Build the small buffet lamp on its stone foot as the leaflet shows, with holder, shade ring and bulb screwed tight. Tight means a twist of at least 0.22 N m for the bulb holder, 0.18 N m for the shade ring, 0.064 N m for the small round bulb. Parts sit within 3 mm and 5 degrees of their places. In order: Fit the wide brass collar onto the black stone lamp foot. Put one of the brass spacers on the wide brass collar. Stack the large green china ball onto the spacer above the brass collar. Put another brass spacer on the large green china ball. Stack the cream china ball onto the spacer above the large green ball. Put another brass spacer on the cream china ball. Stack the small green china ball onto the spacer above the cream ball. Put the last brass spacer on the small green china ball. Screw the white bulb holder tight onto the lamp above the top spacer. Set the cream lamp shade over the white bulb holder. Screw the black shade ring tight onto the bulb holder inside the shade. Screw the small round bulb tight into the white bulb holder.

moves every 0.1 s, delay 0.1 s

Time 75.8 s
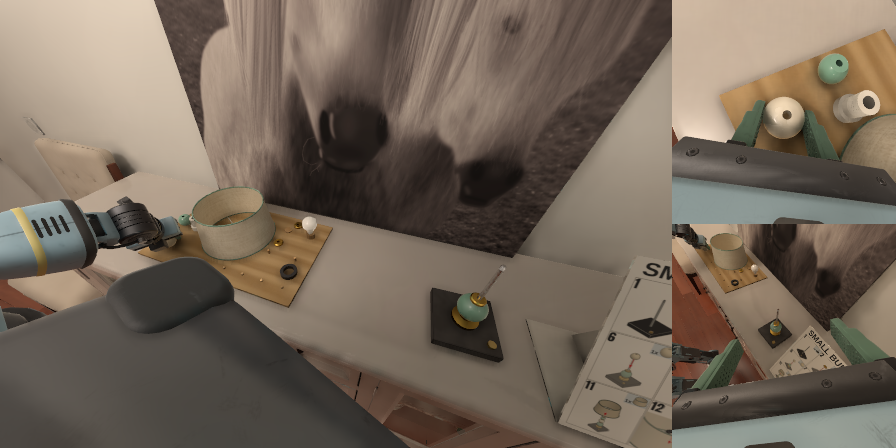C541 R601511259459556573571469563110e628548182 L371621370466577554584500554047e360548276 E535541

L500500500500500500490
L500500500500500500490
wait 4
L500488499e499502495
L501475499e498500491
L503462499500501500500e497497487
L507454497500502500500
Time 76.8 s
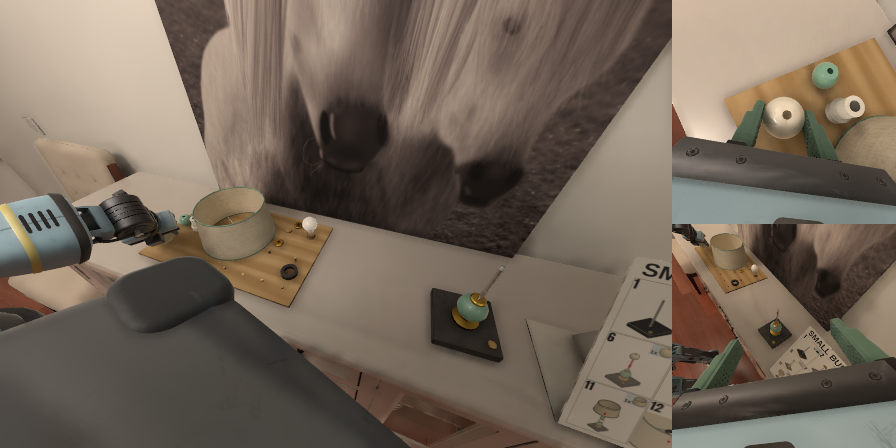C541 R601511259459556573571469563110e629548182 L371614370466577554584500554047e360548274 E535541

L513450495500504500500
L519451494500506500500
L528458491500508501500e499497494
L538467488500510500500e500500498
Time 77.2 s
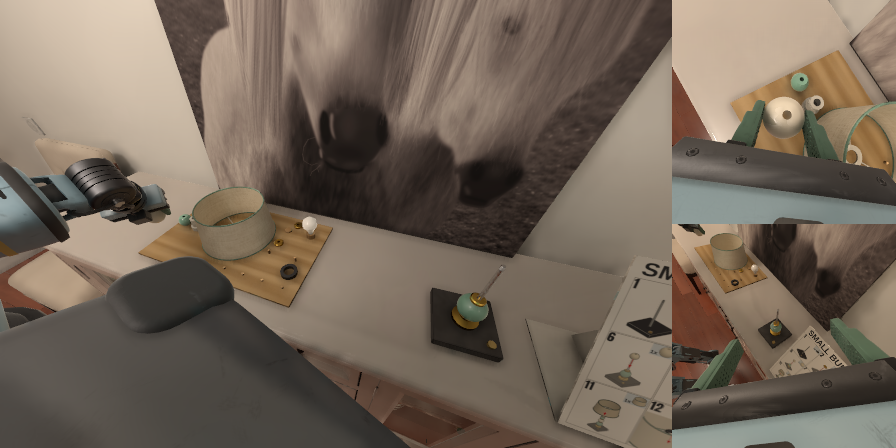C541 R601511259459556573571469563110e628548182 L378593368470577557588500547047e359545269 E535541

L546479487500512500500e500500501
L550490488500513500500e501500506
L554495492500515500500e503500515
L556496497500516500500e503500521
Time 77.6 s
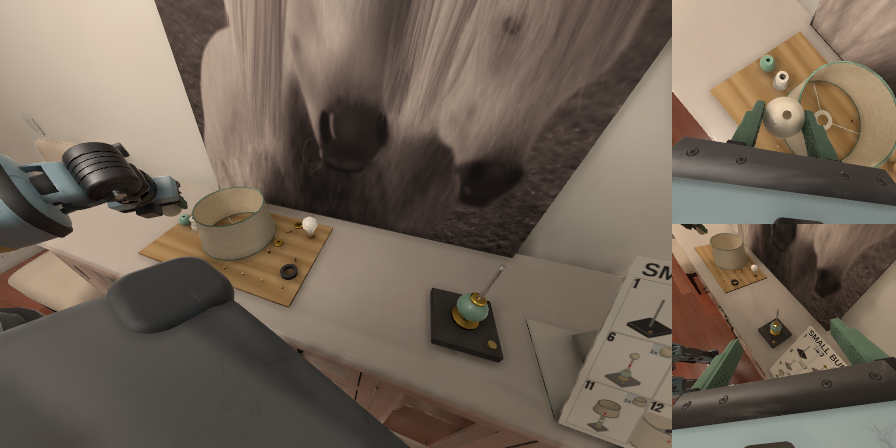C541 R601511259459556573571470563110e628548182 L398584363480577561595500530047e359545269 E535541

L556496503500516500500e506500530
L556497507500516500500e509499535
L556496508500516500500e512500538
L555497507500514500500
